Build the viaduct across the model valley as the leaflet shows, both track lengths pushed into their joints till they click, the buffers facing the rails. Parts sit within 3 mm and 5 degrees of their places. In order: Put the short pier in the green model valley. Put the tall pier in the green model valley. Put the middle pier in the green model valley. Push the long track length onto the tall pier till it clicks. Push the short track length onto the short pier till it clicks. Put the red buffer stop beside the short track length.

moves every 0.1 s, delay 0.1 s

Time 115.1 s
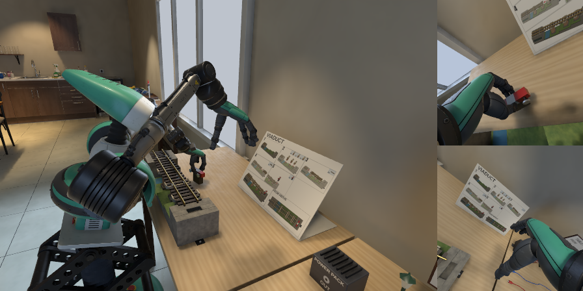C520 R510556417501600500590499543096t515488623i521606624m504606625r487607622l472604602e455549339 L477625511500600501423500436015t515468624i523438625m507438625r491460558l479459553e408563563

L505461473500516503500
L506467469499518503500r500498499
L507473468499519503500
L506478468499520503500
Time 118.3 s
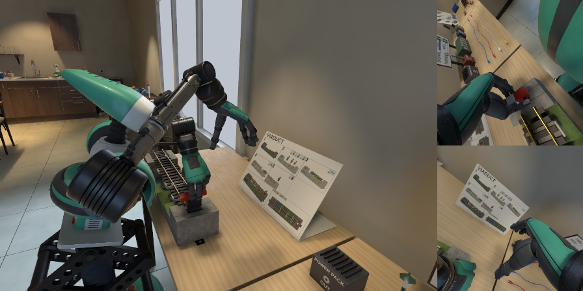C520 R510556417501600500590499543096t515488623i521606624m504606625r487607622l472604602e455549339 L480603423500596529459473587015t515468624i523438625m507438625r490457556l478458551e446547510

hold
L500500500500499499500
L502502499499499497500
L503503499498499496500
L502504499498499497500
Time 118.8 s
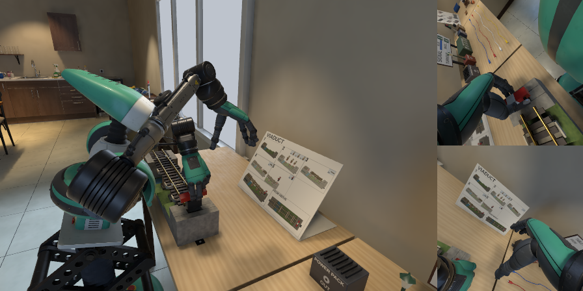C520 R510556417501600500590499543096t515488623i521606624m504606625r487607622l472604602e455549339 L481604423501596529457475587015t515468624i523438625m507438625r490457556l478458551e445546511

L501505500
L499504498
L499502496
L498500495
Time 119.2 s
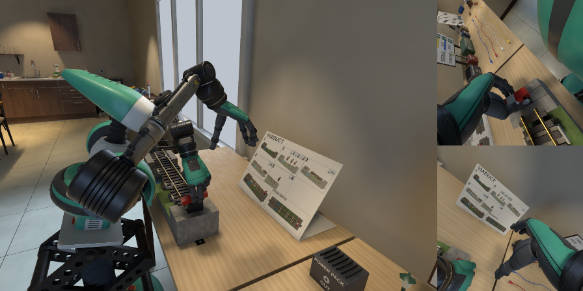C520 R510556417501600500590499543096t515488623i521606624m504606625r487607622l472604602e455549339 L481606423504596527456477587015t515468624i523438625m507438625r490457556l478458551e445547511

L498500498497500500500
L498500503493500500500
L500500507490500500500
L500500508489500499500
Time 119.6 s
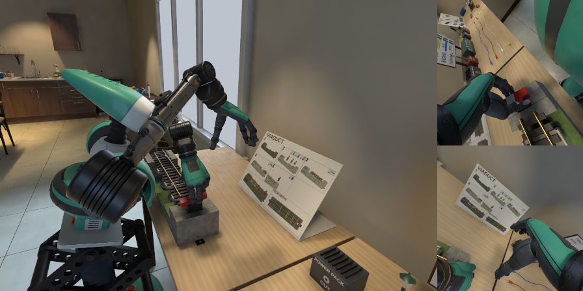C520 R509556417501600500590499543096t515488623i521606624m504606625r487607622l472604602e455549339 L481606422504597523456481588015t515468624i523438625m507438625r490457556l478458551e446548513

L500501507490500499500
L500501507490500500500t503483495
L500502507491500500500
L501502508491499500500e495508519
